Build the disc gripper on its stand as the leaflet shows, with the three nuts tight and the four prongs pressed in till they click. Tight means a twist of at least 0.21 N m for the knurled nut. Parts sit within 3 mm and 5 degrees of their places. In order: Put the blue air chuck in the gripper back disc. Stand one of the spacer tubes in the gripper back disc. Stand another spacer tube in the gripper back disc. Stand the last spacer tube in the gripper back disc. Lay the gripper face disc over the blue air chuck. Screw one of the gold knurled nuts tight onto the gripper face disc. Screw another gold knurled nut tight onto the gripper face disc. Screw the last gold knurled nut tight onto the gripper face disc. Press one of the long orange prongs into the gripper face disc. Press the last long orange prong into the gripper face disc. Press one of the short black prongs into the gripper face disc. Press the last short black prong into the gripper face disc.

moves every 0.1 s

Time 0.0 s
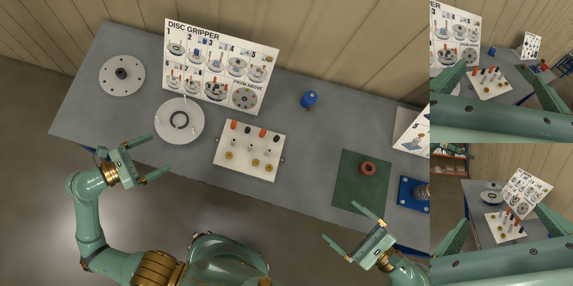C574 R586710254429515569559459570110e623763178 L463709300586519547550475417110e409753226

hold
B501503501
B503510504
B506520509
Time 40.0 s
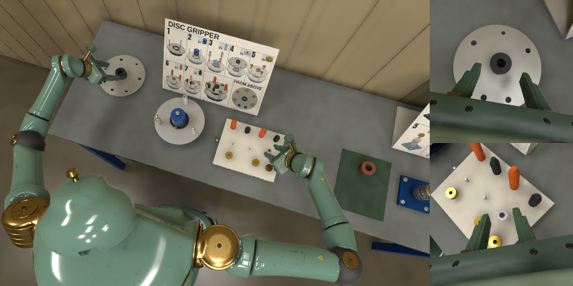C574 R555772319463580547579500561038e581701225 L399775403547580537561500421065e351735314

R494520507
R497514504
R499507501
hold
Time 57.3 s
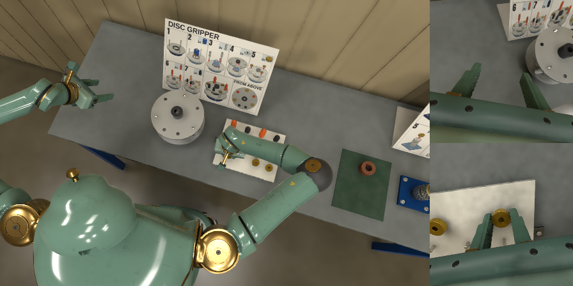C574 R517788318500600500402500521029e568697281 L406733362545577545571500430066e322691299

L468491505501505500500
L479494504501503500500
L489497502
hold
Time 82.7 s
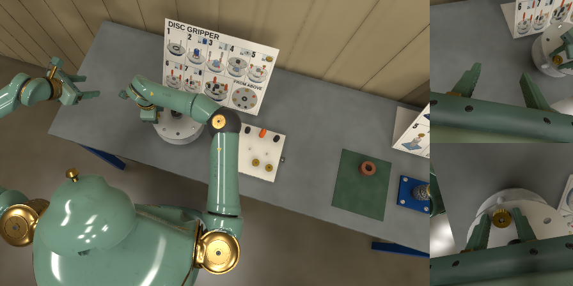C574 R447761348501600500494500600038e508689313 L398731363547576544568500427066e317692292

R500499499499447500500
R500499499499447500500
R500500500499447500500
R500500500499446500500
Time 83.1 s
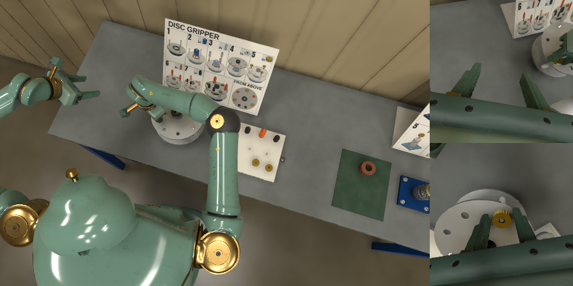C574 R447761348500600500423500564038e507687313 L398731363547576544568500427066e317692292

R500499500499446500500
R500499499499446500500
R500500499499446500500
R501500500499451500500
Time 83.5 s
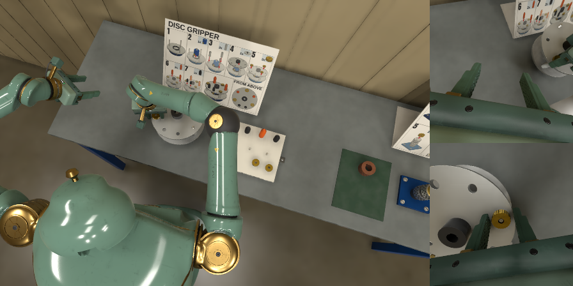C574 R447761348500600500401500488038e507686313 L398731363547576544568500427066e317692292

R501499500499470500500
R500499499500489500500
hold
R500499500500501500482
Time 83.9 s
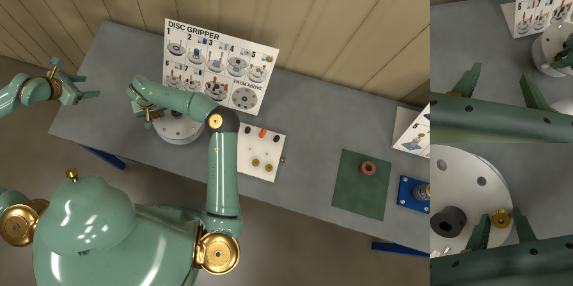C574 R447761348500600500405500470038e507685313 L398731363547576544568500427066e317692292

R500499500500501500500
hold
R500500499
R500500499500504500500
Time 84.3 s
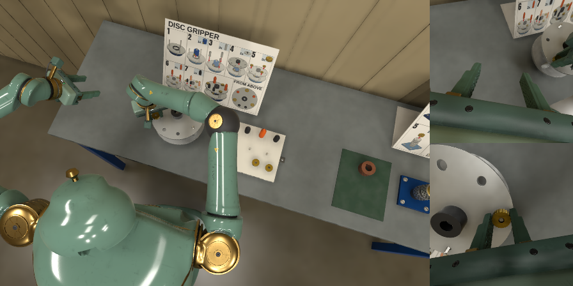C574 R447761349500600500404500471028e506685313 L398731363547576544568500427066e317692292

R500500499500523500500
R500500499501543500500
R500500499501551500500
R500500499501553500500e502505501
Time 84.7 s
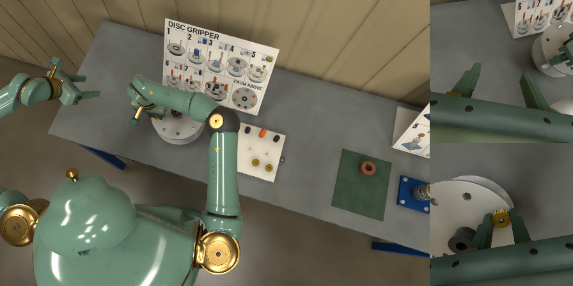C574 R447761349500600500406500534028e507686313 L398731364547576544568500427066e317692292

R500500499501553500500
R500500499501553500500
R500500499501554500500
R500500499501554500500
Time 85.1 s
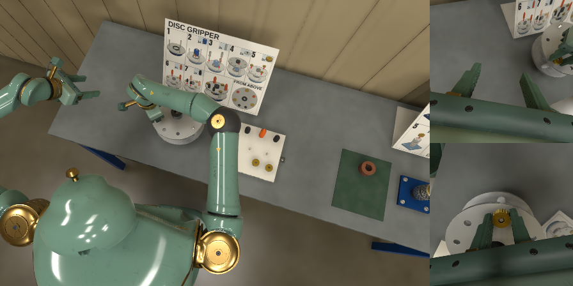C574 R447761349500600500461500592028e507688313 L398731363547576544568500427066e317692292

R500500499501554500500
R500500499501554500500
R500500499501553500500
R500500499501553499500
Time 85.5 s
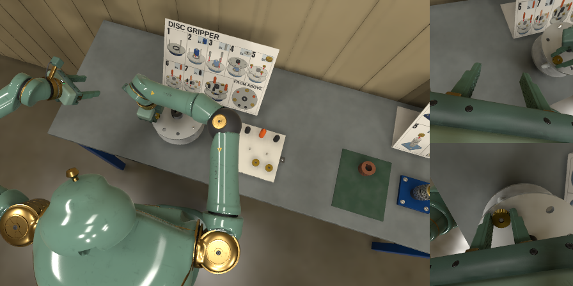C574 R447761349500600499540501591028e508689313 L398731364547576544568500427066e317692292

R500500499502553499500
R500500499502553499500e502509501
R500500499501553500500
R500500499501554500500
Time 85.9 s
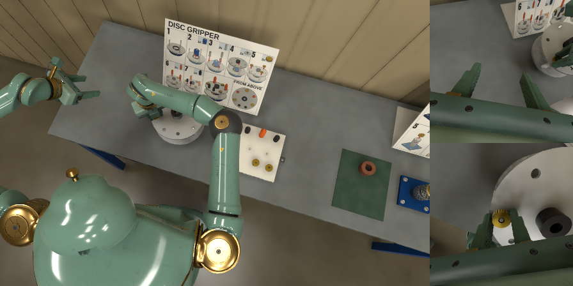C574 R447761349500600499594500533028e509692313 L398731364547576544568500427066e317692292

R500500498501554500500
R499500498501554500500
R499500498501553499500
R499500498501553499500
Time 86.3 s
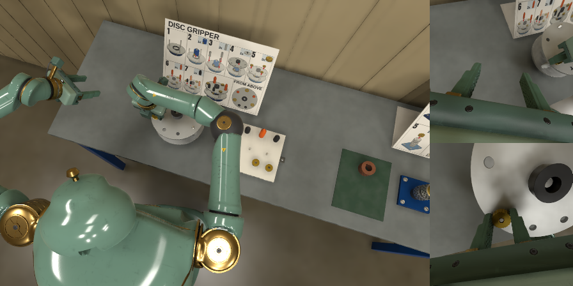C574 R447761349500600500588500453028e510695314 L399731364547576544568500427066e317692292

R499500498501553500500
R499500498501554500500
R499500499501554500500
R499500499501553500500
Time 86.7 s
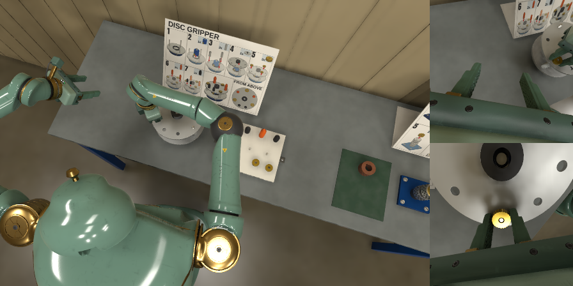C574 R448761349501600500526500403028e510698314 L399731363547576544568500427066e317692292

R499500499501553501500
R498500499501553501500
R498500499501553500500
R498500499501550500500
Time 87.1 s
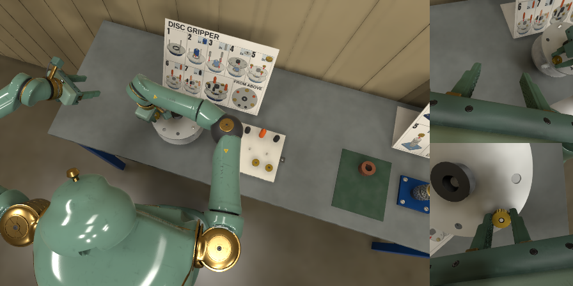C574 R448761349501600499448500415028e510702314 L399731363547576544568500427066e317692292

R498500499501531500500
hold
hold
hold
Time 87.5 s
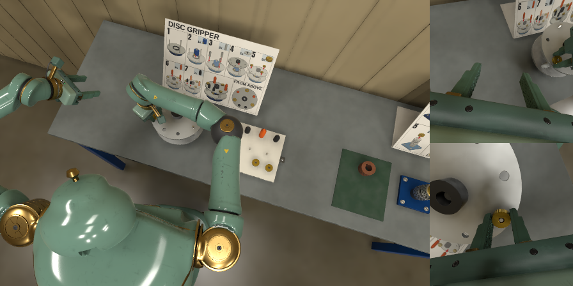C574 R448761349501600499433500426028e510703314 L399731363547576544568500427066e317692292

R498500499501500500510
hold
hold
R501499500
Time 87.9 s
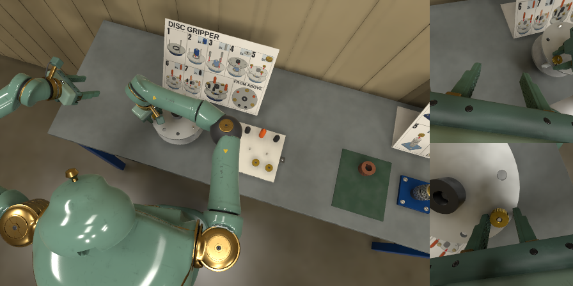C574 R447761348501600500433500426038e510703314 L398731363547576544568500427066e317692292

R501499500500487501500
R501499500500465501500
R500500499500451500500
R500499499499447500500
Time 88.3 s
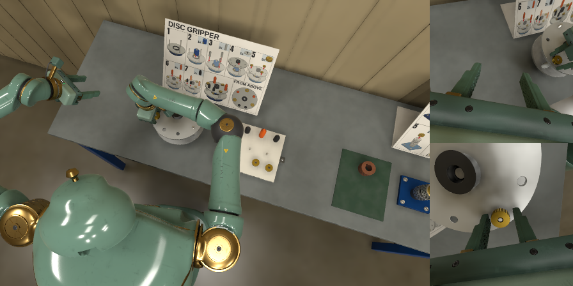C574 R447761348500600500482500402038e511701314 L398731363547576544568500427066e317692292

R500499500499446500500
R501500500500447500500
R500500500500447500500
R500499500499447500500
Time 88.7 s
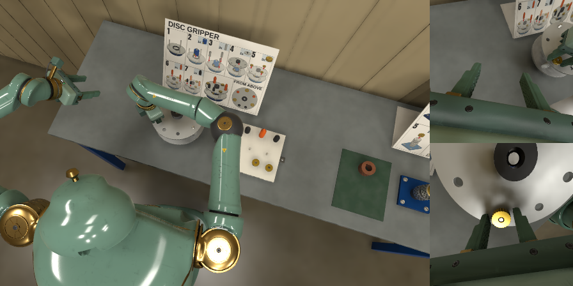C574 R447761349500600500560500420038e510697314 L398731363547576544568500427066e317692292

R500499499499446500500
R500499499500446500500
R501499499500446500500
R500500499499447500500
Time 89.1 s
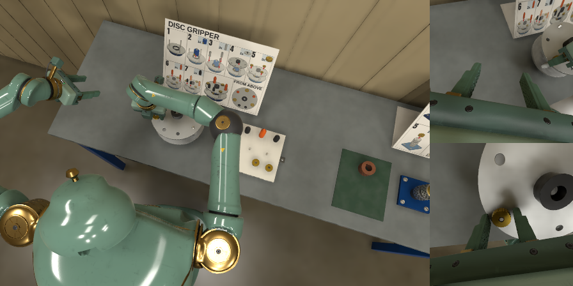C574 R447761348500600500599500490038e509693313 L398731363547576544568500427066e317692292

R500500500499447500500
R500499500500447500500
R501499500500446500500
R500499500499446500500
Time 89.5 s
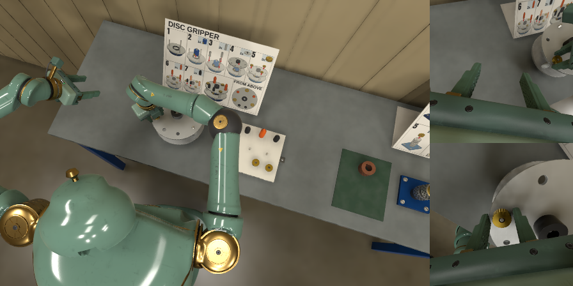C574 R447761348500600500575499566038e509691313 L398731363547576544568500427066e317692292

R500500499499447500500
R500500499499447500500
R501499500499447500500
R501499500499446500500
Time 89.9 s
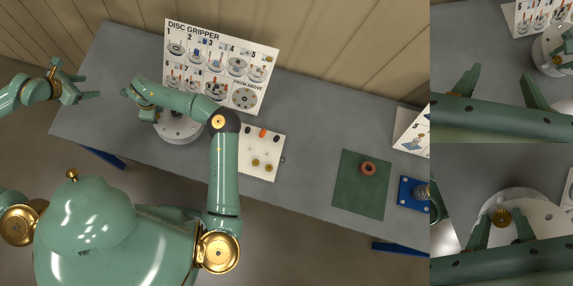C574 R447761349500600500504500600038e508689313 L398731363547576544568500427066e317692292

R500499499499446500500
R500500499499446500500
R500500500499446500500
R500499500499447500500
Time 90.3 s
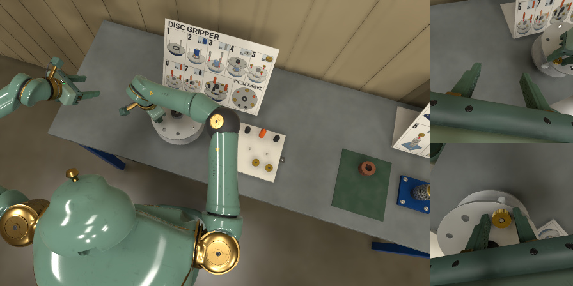C574 R447761349500600500429500570038e507687313 L398731363547576544568500427066e317692292

R500499499499447500500
R500500499499446500500
R500500500499446500500
R500499500499447500500
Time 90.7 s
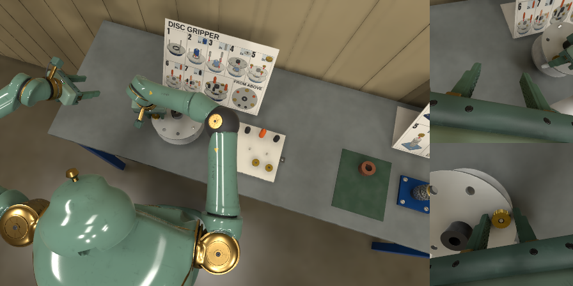C574 R447761348500600500400500496038e506685313 L398731363547576544568500427066e317692292

R500500499499459500481
R500500499500480500500
hold
hold
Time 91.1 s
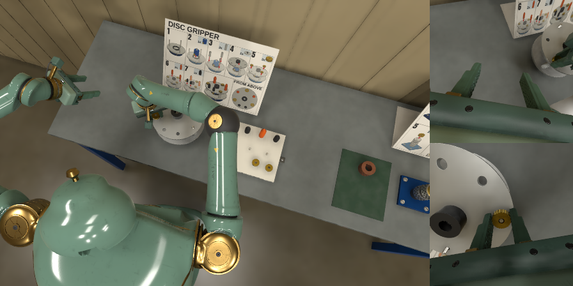C574 R447761348500600500405500468028e506685313 L399731363547576544568500427066e317692292

R500499500500512500500
R500499500500531500500e502506501
R500499500501544500500
R500499500501548500500
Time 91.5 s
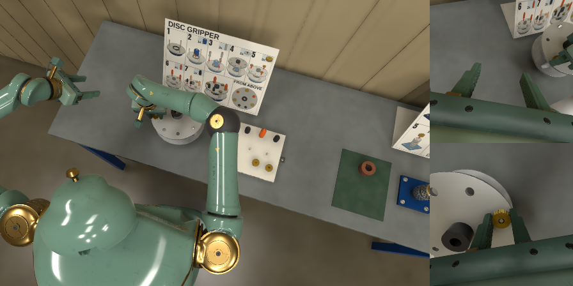C574 R447761348500600500402500518028e507687313 L398731363547576544568500427066e317692292

R500500500501548500500
R500500500501548500500
R500500499501549500500
R500500499501549500500
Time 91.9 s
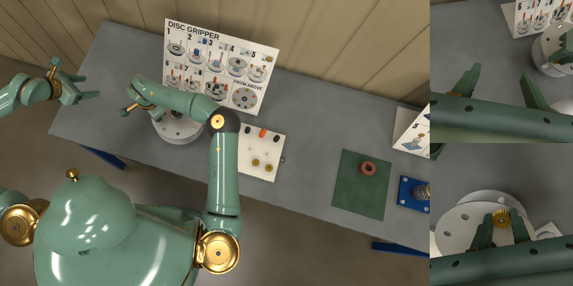C574 R447761348500600500439500580028e507688313 L398731363547576544568500427066e317692292

R500500499501548500500
R500500499501548500500
R500500499501548500500
R500500499501548500500
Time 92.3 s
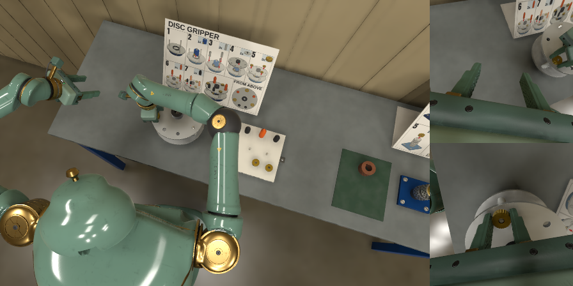C574 R447761349500600499508501600028e508689313 L398731364547576544568500427066e317692292

R501500499501544500500
R501500499501536499500
R501500499501529499500
R500499499501527499500
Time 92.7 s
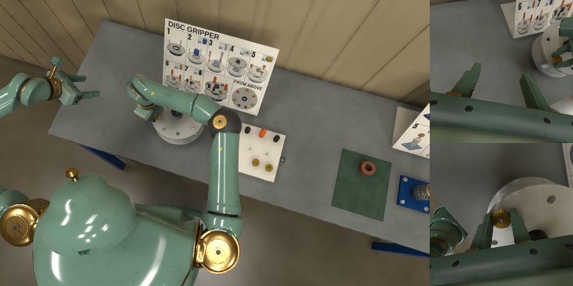C574 R447761349500600499558501582028e508690313 L398731364547576544568500427066e317692292

R500499498501521500500
R500499498501510500500
hold
hold
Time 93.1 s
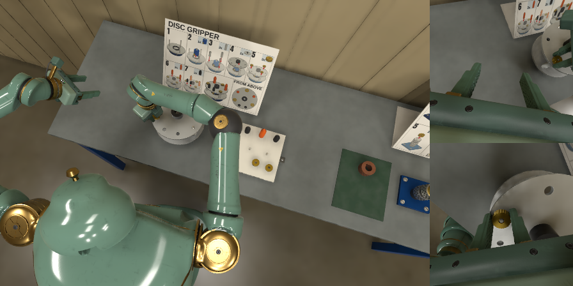C574 R447761349500600500568500573028e509691313 L398731364547576544568500427066e317692292

R500499498500509499500
R500499498500518499500
R500499498501521499500
R500499498501520499516
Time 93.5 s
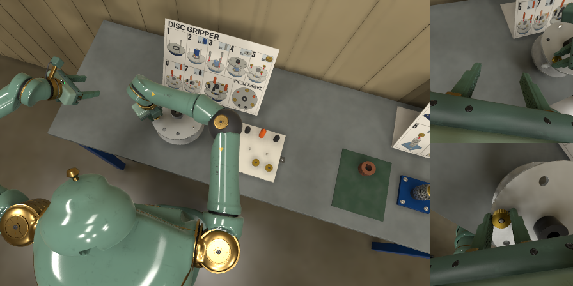C574 R447761349500600500584500555028e509691313 L398731364547576544568500427066e317692292

R500499498500513500500
R500500498500505500500
hold
R500498500
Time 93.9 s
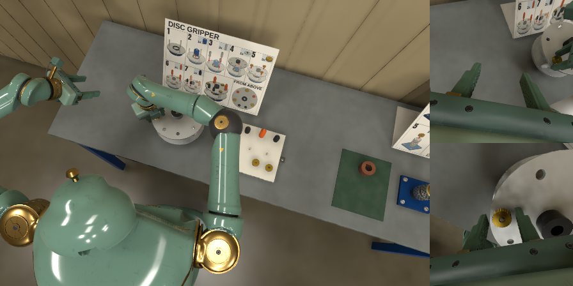C574 R447761348500600500588500548044e509692313 L398731363547576544568500427066e317692292

R501491500500497500500
R504484498500493500500
R516482493500489500500
R530485488500485500500
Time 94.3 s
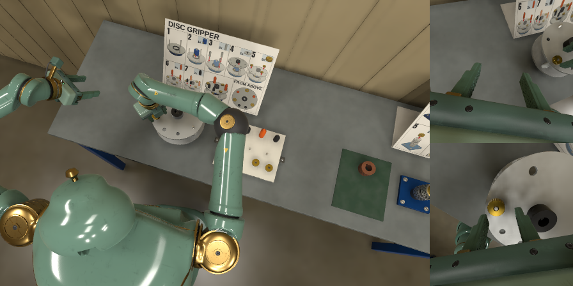C574 R452755346500600501581500559044e513688312 L398731363547576544568500427066e317692292

R540491484499483500500
R546497482499483500500
R547500481499483500500
R548500480499483499500
